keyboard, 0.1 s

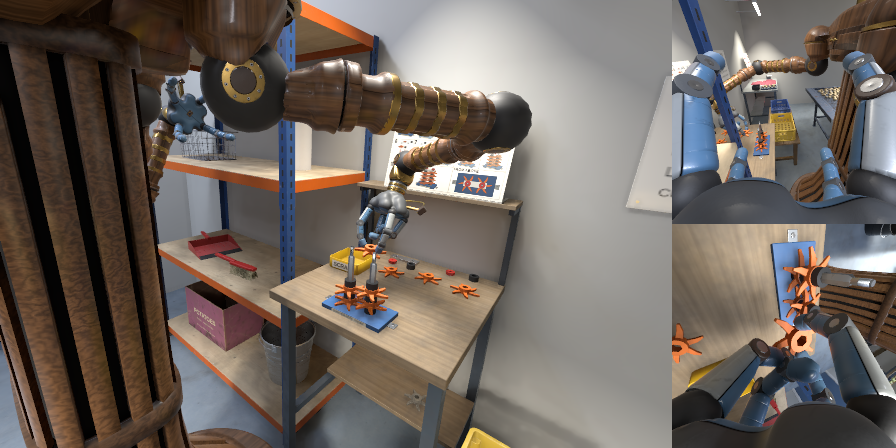R 138 330 908, -32 89 -31, -95 -32 5, 0, tips 0 23 145, 38 -5 182, 2 37 180, 27 1 109. L -407 -54 1000, 73 -5 -69, -53 -67 -52, 195, tips 0 110 179, 110 0 179, 0 -110 179, -110 0 179. Base. Camera 495, 1 28 96, 100 -4 0

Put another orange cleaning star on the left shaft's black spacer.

R> a7 r11 s6 q6
